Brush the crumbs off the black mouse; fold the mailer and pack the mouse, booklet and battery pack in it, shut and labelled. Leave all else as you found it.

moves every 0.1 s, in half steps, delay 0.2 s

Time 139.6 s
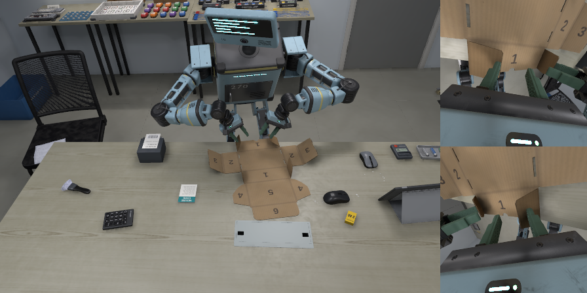C541 R512777578553584505416554493051e412747598 L539776580447585495416447492051e642733607

R500512500
L500506500500500500500
R500502500500500500500
hold
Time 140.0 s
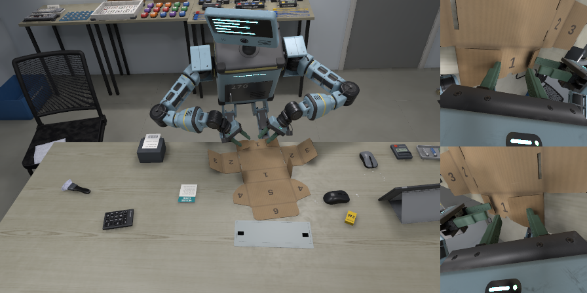C541 R514783578567574506426567493050e408753605 L538782580433574493426433492050e646740614

hold
R500502500
R504492500498500505540 L512486501502500490540
R510472502498500514540 L535452502503500471540
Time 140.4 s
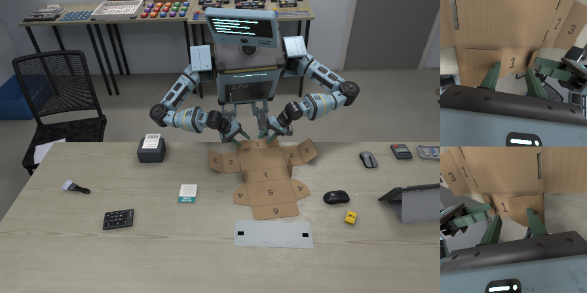C541 R514783578567574506426567493050e408753605 L538782580433574493426433493050e646740614

R513454503497500524540 L547428503508500458540e491422464
R509450500497500529540 L543432505511496456540e482422460
R498452496495500530531 L530450505519486472529e484446472
R490454494496498531500e538446451 L516472505530472498500e502482499
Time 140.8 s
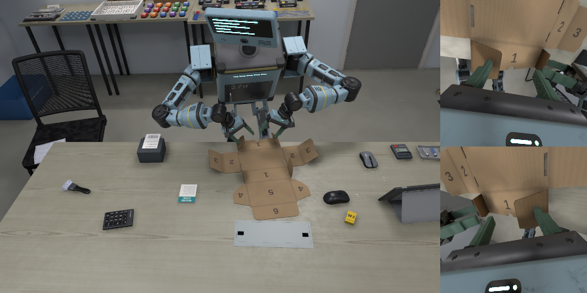C541 R516776578557582505418557492086e412750599 L545771580450587495414450490089e645731610

R485462483496500531500 L507490505536462517500
R484474465495500530500 L505496504538458525500
R484486452493500526500 L503496505538456525500
R483494446493500522500 L504496503538458525500
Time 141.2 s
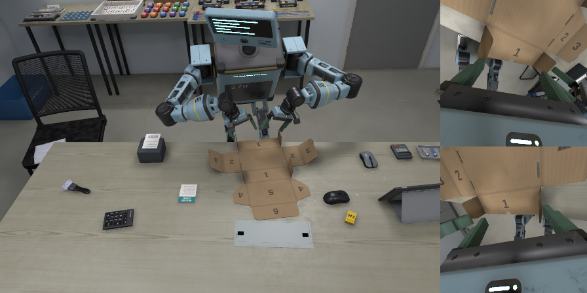C541 R514767576537593503407537491110e421740588 L548766581450586505419455461110e645726609

R483498441493502522500 L506498503538458525500
R483498441493502522500 L508498503535458525500
R483498441493500522500 L508498503536456526500
R485498440492500520500 L505498502536456526500e525510544
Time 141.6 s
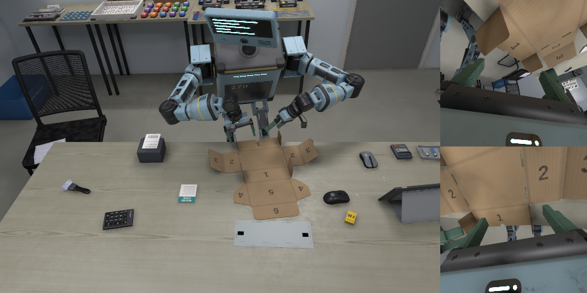C541 R510766564520598498403520490110e427733583 L549765582433574509445459427110e651730616

R485506445490500521500 L504500500538458525500
R484516447491502522500 L505500497538458525500
R488530459493502517500 L505500497536458526500
R494544476 L505500497535458525500
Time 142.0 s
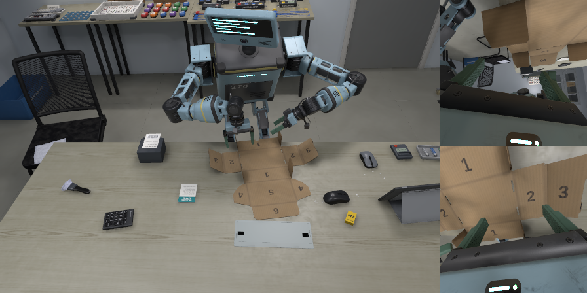C541 R506766552505600493401504490110e432729580 L550765582418558503479476405110e657733626

R499554489 L506516499529466521500
R500558496500500500500 L507546501517482511500
R500556500 L507570501506494503500
R501558502 L504580500
